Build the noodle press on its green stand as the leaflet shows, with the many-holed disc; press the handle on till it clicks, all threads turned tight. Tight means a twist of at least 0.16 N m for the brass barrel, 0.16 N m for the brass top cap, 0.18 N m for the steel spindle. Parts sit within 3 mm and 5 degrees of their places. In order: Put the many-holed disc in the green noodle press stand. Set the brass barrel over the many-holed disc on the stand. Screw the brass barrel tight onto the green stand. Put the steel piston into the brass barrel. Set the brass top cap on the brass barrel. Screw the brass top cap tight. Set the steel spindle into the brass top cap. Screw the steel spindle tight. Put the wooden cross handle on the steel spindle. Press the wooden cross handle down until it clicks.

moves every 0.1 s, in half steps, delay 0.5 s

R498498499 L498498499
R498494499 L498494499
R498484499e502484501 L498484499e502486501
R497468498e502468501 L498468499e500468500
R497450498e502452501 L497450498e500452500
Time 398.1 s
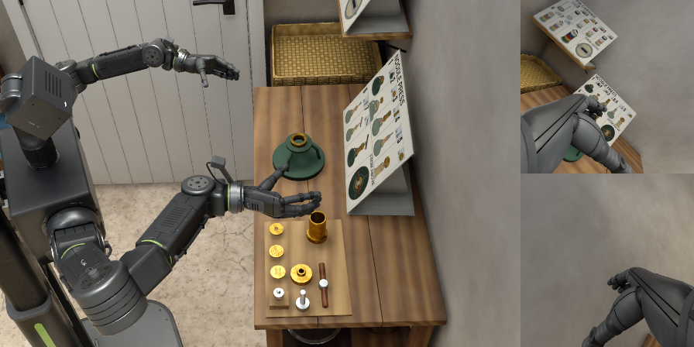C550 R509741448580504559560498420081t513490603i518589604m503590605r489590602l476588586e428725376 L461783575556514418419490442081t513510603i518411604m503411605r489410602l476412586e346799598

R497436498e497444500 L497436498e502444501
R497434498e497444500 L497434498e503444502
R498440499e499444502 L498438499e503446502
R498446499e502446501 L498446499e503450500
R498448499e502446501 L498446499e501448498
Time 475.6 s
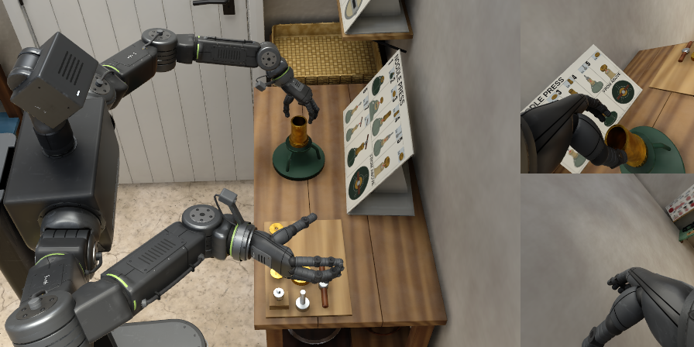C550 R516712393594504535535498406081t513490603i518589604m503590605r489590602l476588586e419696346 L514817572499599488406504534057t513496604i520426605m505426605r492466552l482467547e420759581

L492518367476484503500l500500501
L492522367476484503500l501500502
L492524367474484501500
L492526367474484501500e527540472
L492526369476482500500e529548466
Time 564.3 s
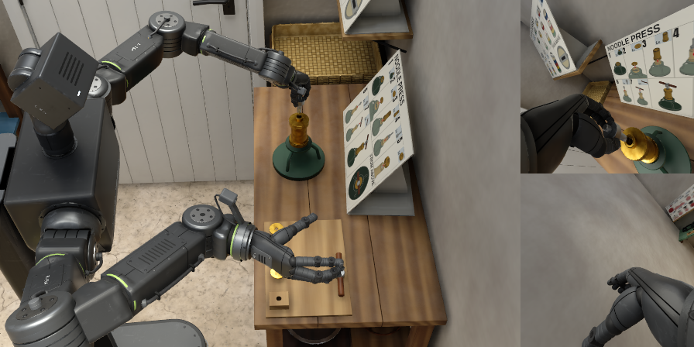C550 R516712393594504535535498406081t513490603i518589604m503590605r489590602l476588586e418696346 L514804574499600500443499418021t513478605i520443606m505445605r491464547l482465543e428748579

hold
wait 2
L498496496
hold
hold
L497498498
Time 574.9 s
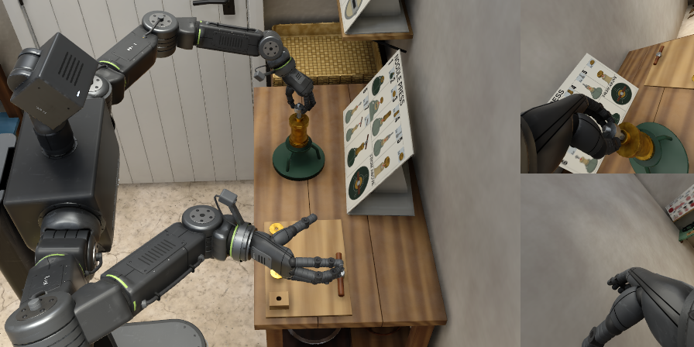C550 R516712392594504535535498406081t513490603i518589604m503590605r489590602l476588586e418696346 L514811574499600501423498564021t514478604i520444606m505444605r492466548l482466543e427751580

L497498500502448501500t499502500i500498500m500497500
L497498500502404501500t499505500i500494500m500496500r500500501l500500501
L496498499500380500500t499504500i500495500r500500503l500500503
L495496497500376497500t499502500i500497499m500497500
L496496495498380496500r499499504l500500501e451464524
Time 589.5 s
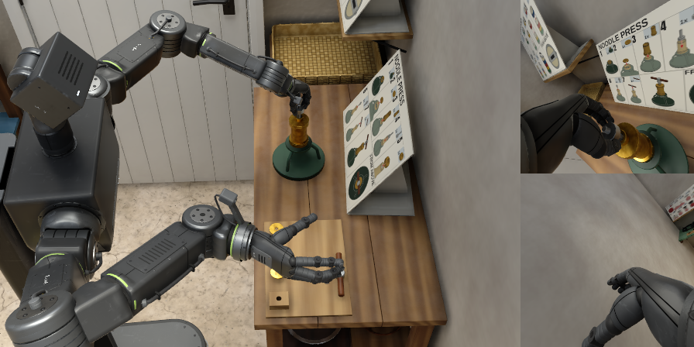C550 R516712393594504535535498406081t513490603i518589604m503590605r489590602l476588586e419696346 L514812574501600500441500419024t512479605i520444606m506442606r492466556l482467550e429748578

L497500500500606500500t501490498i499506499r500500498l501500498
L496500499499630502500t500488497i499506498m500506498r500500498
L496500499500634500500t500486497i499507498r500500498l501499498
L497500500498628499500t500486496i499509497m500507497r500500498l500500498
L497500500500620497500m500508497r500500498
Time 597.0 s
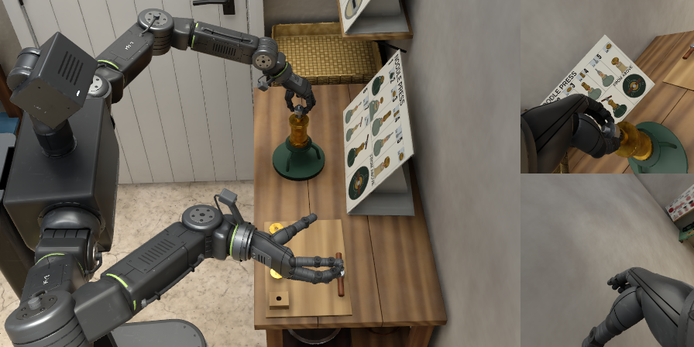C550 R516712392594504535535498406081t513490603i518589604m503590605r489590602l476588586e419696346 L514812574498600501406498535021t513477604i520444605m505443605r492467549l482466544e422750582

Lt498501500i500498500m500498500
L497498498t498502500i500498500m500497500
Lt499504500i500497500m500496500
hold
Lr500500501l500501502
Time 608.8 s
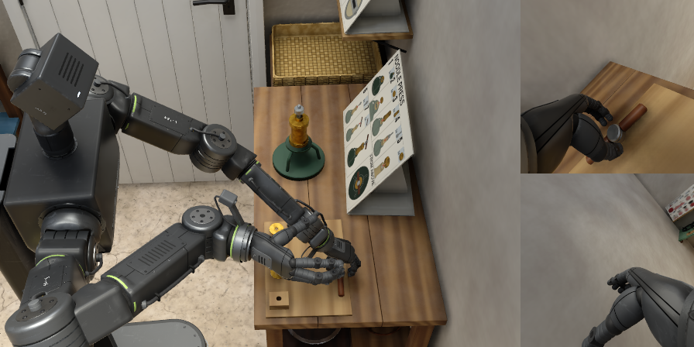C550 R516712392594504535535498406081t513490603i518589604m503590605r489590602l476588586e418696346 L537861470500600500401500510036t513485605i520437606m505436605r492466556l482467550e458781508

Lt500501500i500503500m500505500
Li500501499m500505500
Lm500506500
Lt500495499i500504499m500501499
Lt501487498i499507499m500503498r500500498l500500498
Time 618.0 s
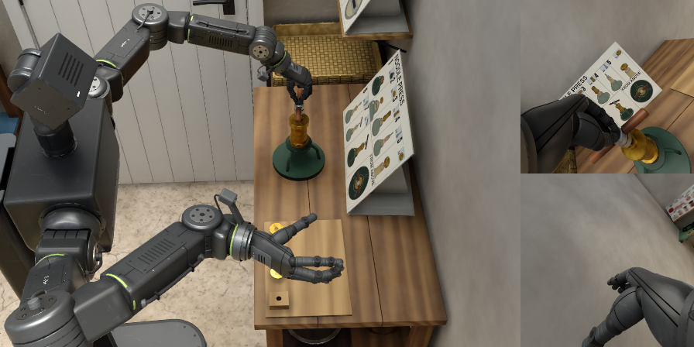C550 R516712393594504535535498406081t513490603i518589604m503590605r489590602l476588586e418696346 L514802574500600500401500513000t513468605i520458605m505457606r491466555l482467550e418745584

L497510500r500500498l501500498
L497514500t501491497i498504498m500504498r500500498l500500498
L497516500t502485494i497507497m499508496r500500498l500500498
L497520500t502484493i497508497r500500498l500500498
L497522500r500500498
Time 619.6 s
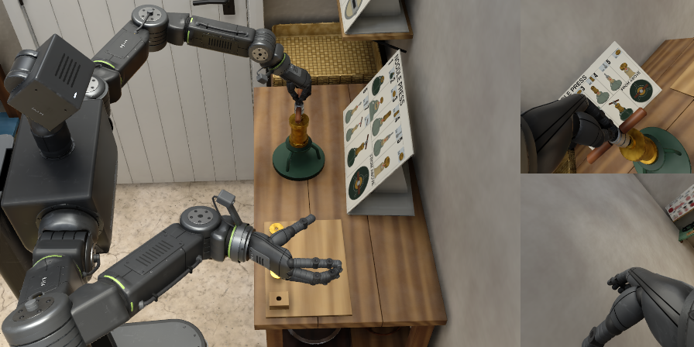C550 R515712392594504535535498406081t513490603i518589604m503590605r489590602l476588586e419696346 L514804574501600500401501513000t511463604i519459605m504458605r492465548l482466544e418746584

L460460484476476493500i499495498l500500501
L457474482471470492500l500500501
L456486483467468491500l500500501
L454494482466466493500l501500501
L452498481466466493500l501500501
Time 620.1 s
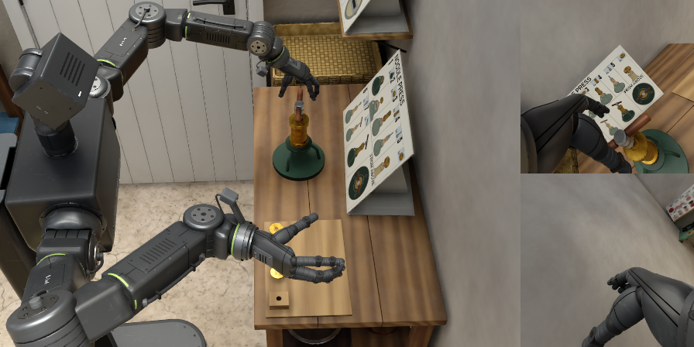C550 R516711393594504535535498406081t513490603i518589604m503590605r489590602l476588586e418696346 L511795572502600493400503506081t513510603i519415606m506411605r492466555l482467548e414744585

L452498478467466491500
L452500478467468491500l500500501
L452500478465468490500
L452502481465468490500
L451502480467466491500
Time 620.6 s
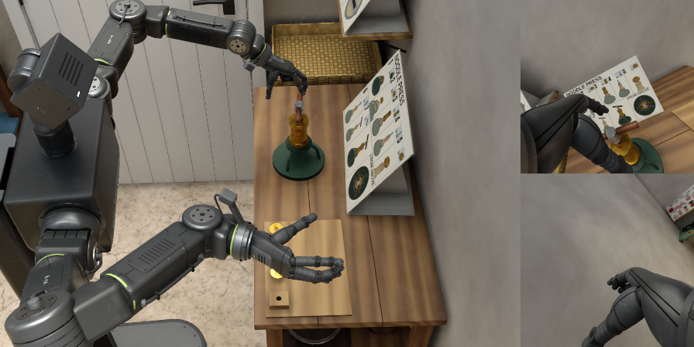C550 R516712393594504535535498406081t513490603i518589604m503590605r489590602l476588586e418696346 L503793569511596474402507483081t513510603i519415606m506411605r492466556l482467549e401743588

L452502478467466491500
L455502478469468492500
L459502481471472492500
L469500485477480494500
L478500489485486497500
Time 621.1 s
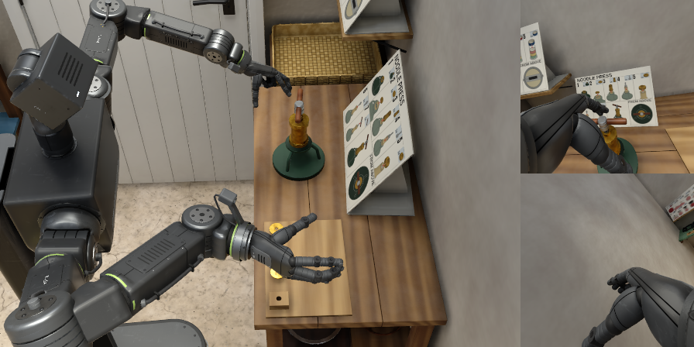C550 R516712393594504535535498406081t513490603i518589604m503590605r489590602l476588586e418696346 L492793564528585455411506455081t513510603i519415606m506411605r492466556l482467550e388741588

L487500494491492499500
hold
hold
hold
hold
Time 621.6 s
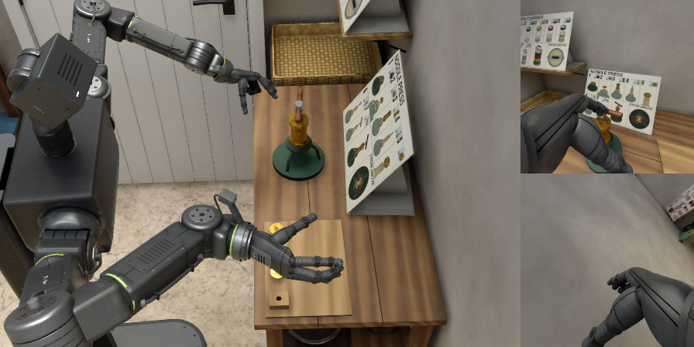C550 R516712393594504535535498406081t513490603i518589604m503590605r489590602l476588586e419696346 L486792560540575447420501440081t513510603i519415606m506411605r492466556l482467550e380740587

hold
L498498499
hold
hold
hold
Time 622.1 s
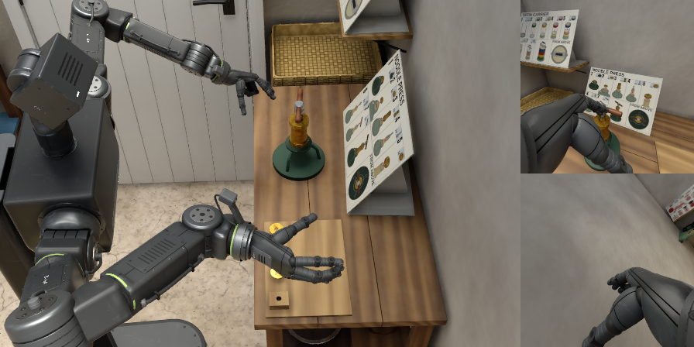C550 R516712393594504535535498406081t513490603i518589604m503590605r489590602l476588586e419696346 L486793560541574447421500439081t513510603i519415606m506411605r492466556l482467550e379740587

hold
hold
hold
hold
hold
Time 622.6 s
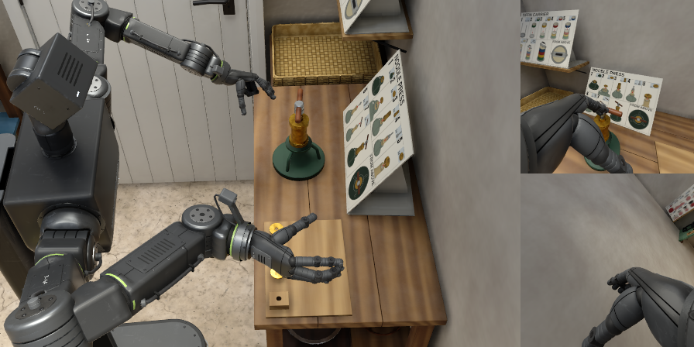C550 R516712393594504535535498406081t513490603i518589604m503590605r489590602l476588586e419696346 L486793560541574447421500439081t513510603i519415606m506411605r492466556l482467550e379740587

done
